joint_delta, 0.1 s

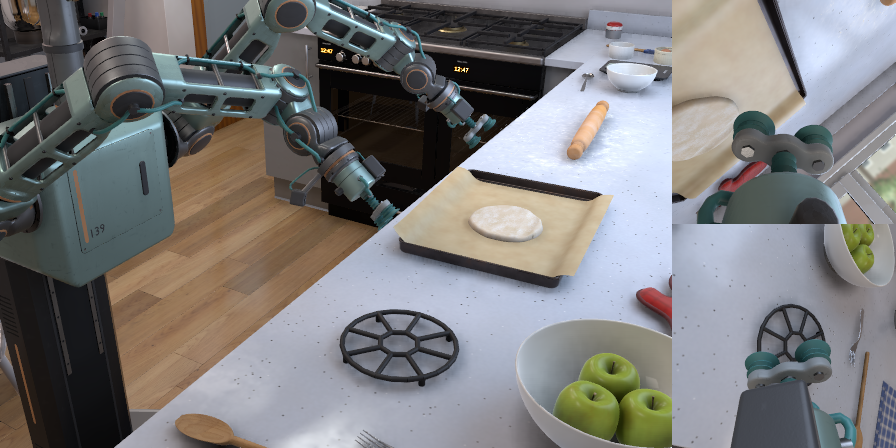R joints 134 -16 61 77 64 1 -52, 630 101 158, 78 -3 -63, 51 -55 66, 40. L joints 142 5 -52 97 -32 1 -61, 594 592 143, 67 33 -67, 39 61 69, 40. Torso joints 594. Camera 1103 -817 668, -47 76 -45, 85 52 -1

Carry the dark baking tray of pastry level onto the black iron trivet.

R463485505465476583413500 L480546496466475568433500
